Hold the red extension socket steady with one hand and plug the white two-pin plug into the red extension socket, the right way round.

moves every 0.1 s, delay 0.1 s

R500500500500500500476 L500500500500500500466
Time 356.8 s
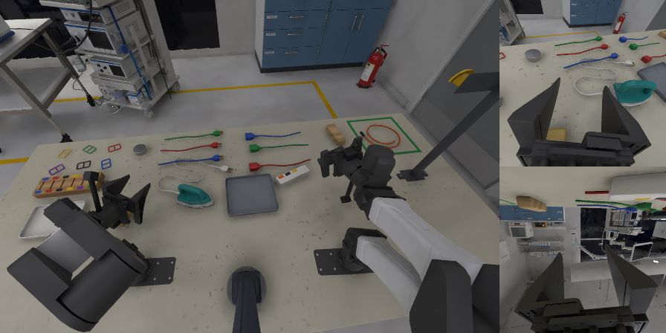C552 R568629363481522596407527475075 L412633336529538588593510464075

R495503499497496497500 L505495501497502499500
R486508498492489493500 L513488501493506498500
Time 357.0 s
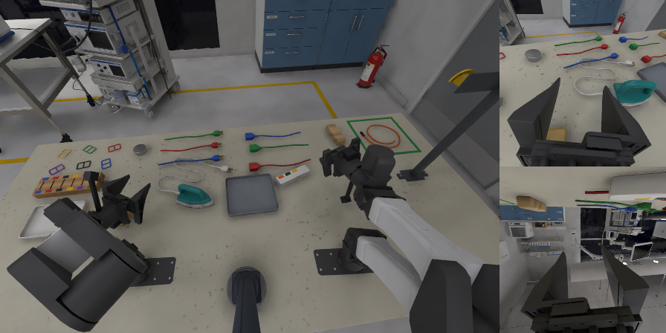C552 R568629363480522596407527475053 L412633336529538588593510464075

R477512497487482489500 L521478504488510498500
R470514496483475485500 L527468508485515500500
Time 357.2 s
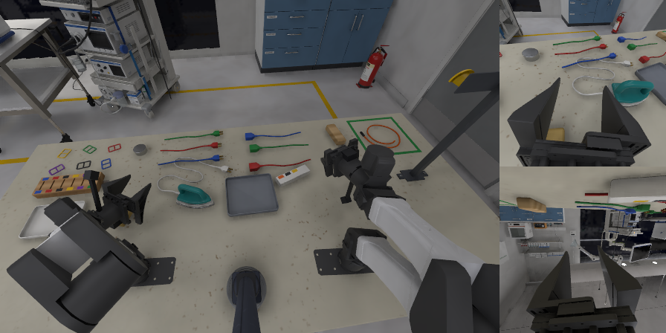C552 R567631363479524595408528472051 L414632336532540586592507462075

R465512497483471484500 L530467512483518502500
R464511497483470484500 L532473515481519502500
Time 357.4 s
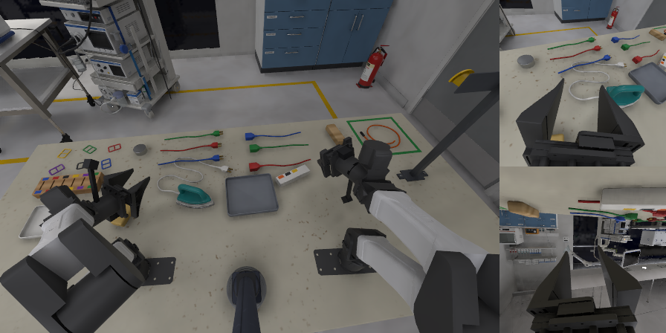C552 R564632363471532590413530462051 L418626338538543582588509454051

R462512496484470486500 L533480518480519502500
R461511496484470487500 L534486521481519504500
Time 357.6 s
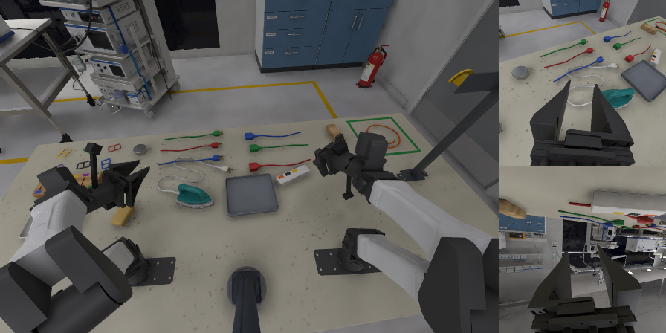C552 R559633364463540584420533449051 L423621340546548575582510443041

R460510496485469488500 L535490523482520506500
R460508496486469489500 L537493524484520507500
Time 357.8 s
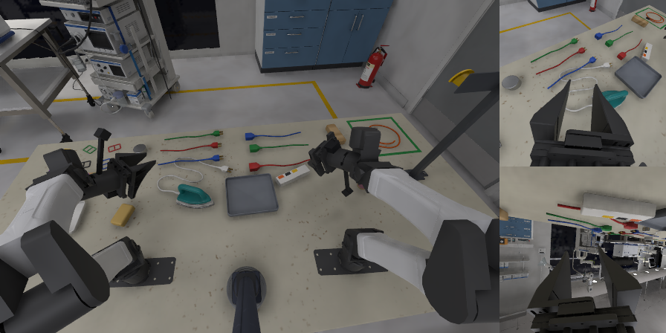C552 R554634364455548576429533438051 L429618343553554565573510432041

R459508496487469490500 L538498524486521509500
R458508495487468492500 L539504522488522511500
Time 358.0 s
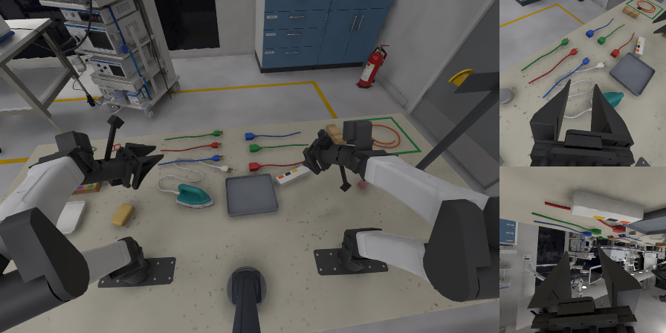C552 R549635365449554566439532427051 L435616347559559555563510423041

R457509495487468493500 L541510520489524512500
R457509494487467494500 L540515519490526513500
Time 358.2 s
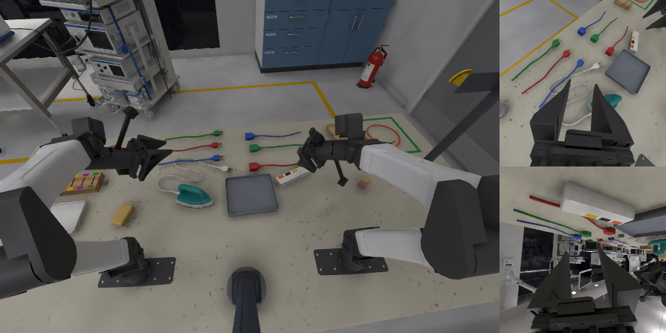C552 R543636365443560556451529418051 L442616350563563545553508416041

R457508494487467496500 L540520517492528514500
R456508493487466497500 L539524517494529514500
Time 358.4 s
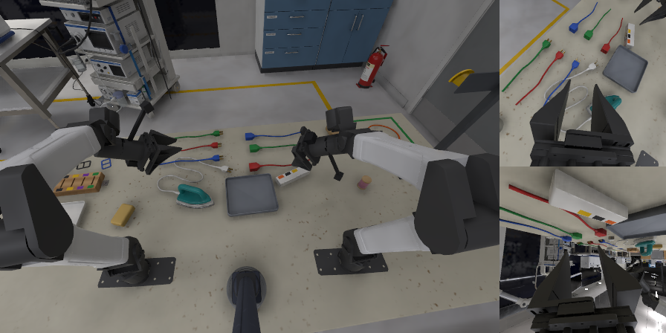C552 R538637366438564545463526411051 L448617354565568535542506410041

R457509491486466499500 L538529514495530515500
R457509490486466500500 L535534512495530515500
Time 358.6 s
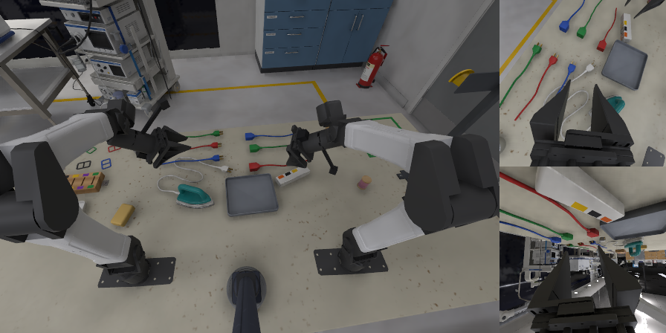C552 R532638367434567532476522405051 L455620357565572524530505405041

R457509488486466501500 L533538510496531515500
R458509487486466503500 L530541509497531515500
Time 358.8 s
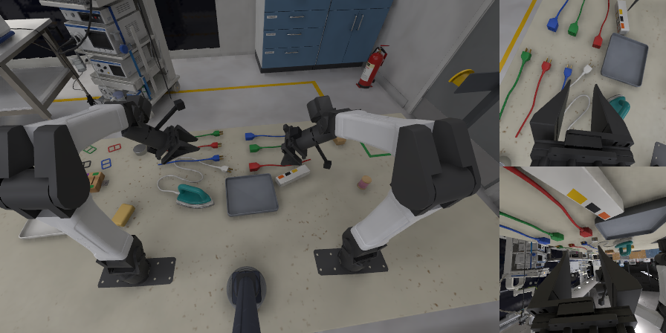C552 R526639367430569519489516402051 L460624360564576514517504401041

R460509486485467504500 L528546507497531515500
R461509486484467506500 L525548507497530514500
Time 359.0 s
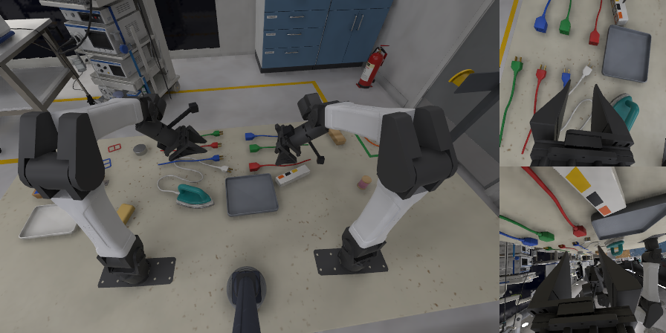C552 R520641367428570506503511401051 L466629362561579505504503400041

R464510488485470506500 L523550510498523511500
R466512492487475506500 L521550515499512507500
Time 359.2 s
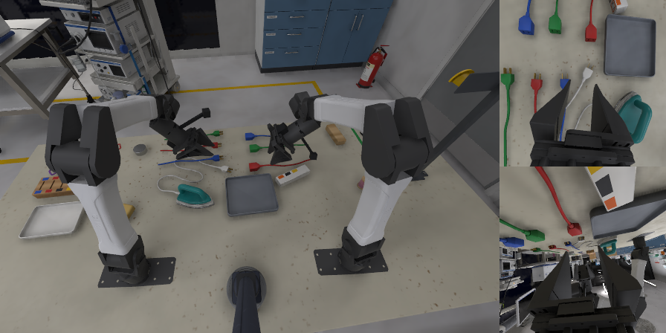C552 R515642368427568492516506401051 L470636364556582496491502400041

R470513500492484504500 L517545512499504504500
R474514510497494501500 L512536508499501502500
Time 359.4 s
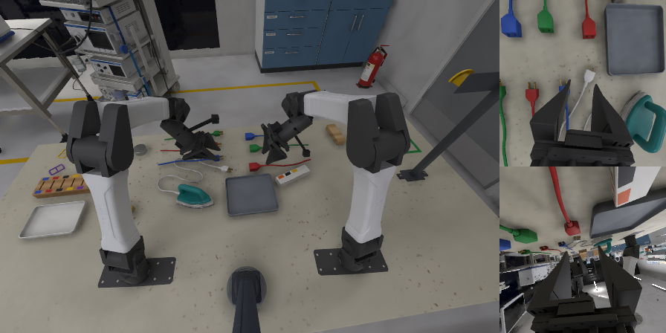C552 R511644368428566481527501404051 L473643366554584491485499401041

R480511513501500500500 L508525506500500502500
R486507510502501499500 L504517500498500502500
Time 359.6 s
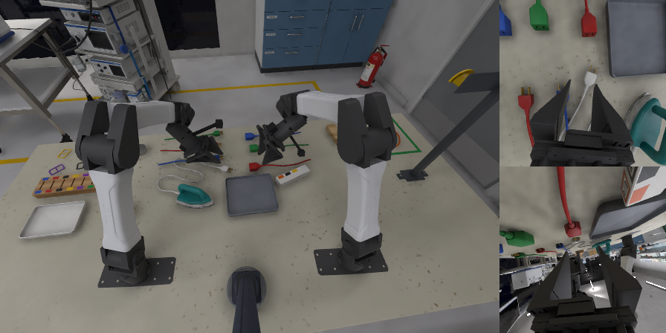C552 R508646369429566477530499405051 L475647367553584491485499401041

R491504508 L501513496497501502500
R495503507501501499500 L500512493
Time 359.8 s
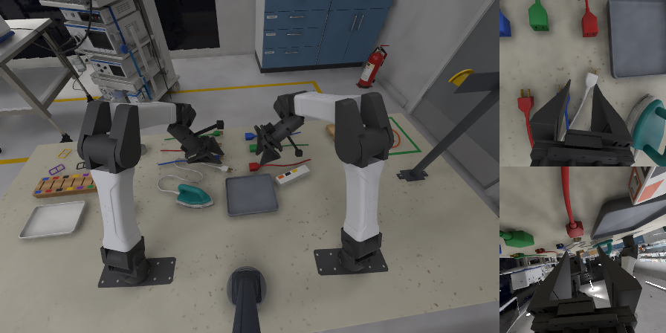C552 R506647370428566477530500405051 L476647368554584493486500401041

hold
hold
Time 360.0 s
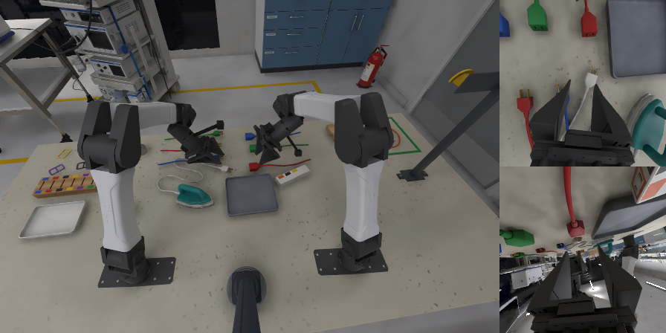C552 R506646370428566478530500405051 L476647369554584494487501401041

R496506505501500498500 L500513489495503502500
R494518506504500497500 L505516488495502500500
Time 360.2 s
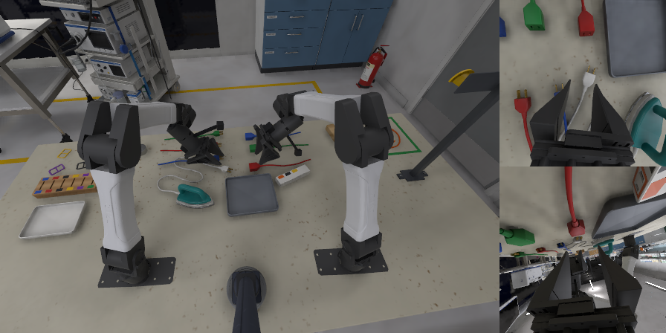C552 R506646370428566478530501405051 L476647369554584494487501401041

R490530508508499495500 L511521486494501497500
R488539508512496494500 L514527482494504496500
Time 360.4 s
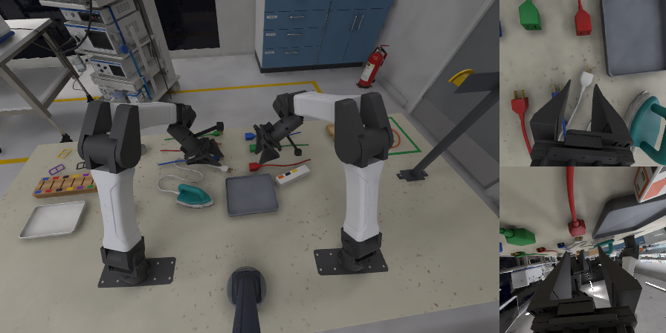C552 R505646371428566479530502405051 L476647369554584494488501401041

R489546503511495494500 L514532480494506496500
R492543499506496495500 L512531485495504496500
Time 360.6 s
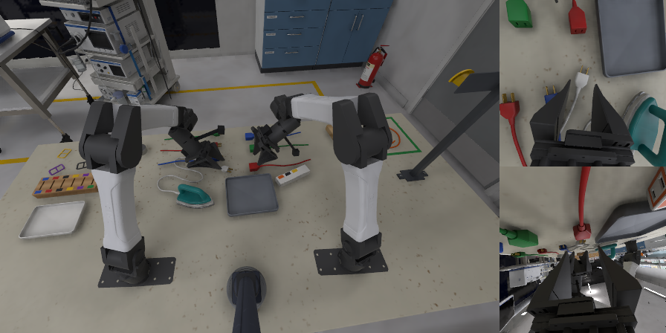C552 R503650371430568481532506405051 L478650367554583491487498401041

R496537497501499496500 L508528491496501497500
R500527496498500497500 L505522493496500498500
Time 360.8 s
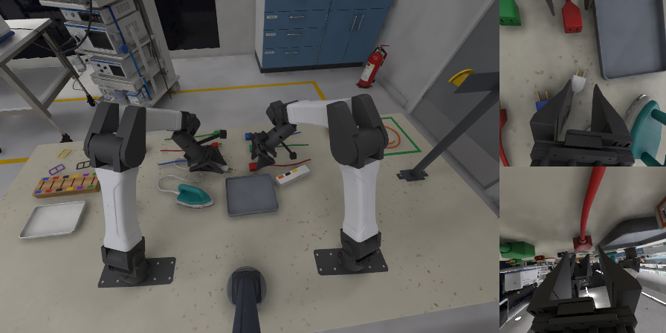C552 R502655371431570481534508406051 L479654366555583489485497401041

R502520494497501497500 L504517491495500499500
hold
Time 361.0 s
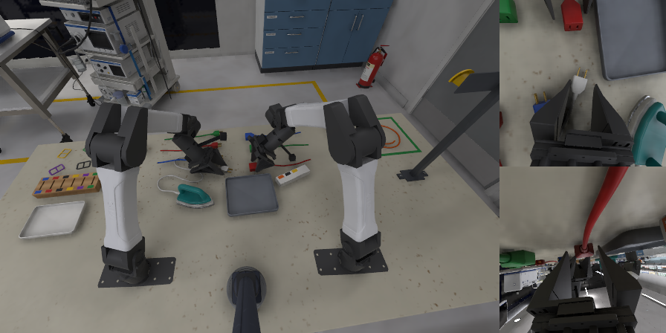C552 R502658371432570481534508406051 L479656365556582489485497401041

hold
hold
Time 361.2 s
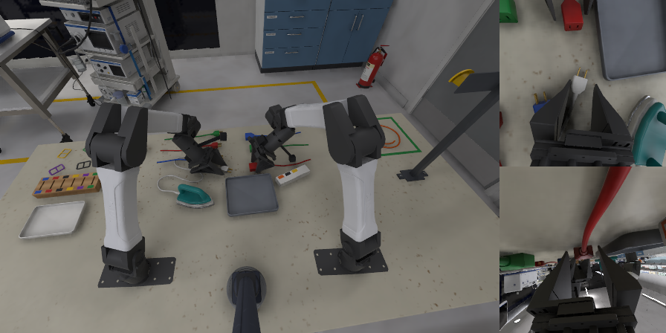C552 R502658370432571481534507406051 L479656365556582489485497401041

hold
R498498498500500501500 L504503496502500497500
R496488499501500503460 L504496499508500495460
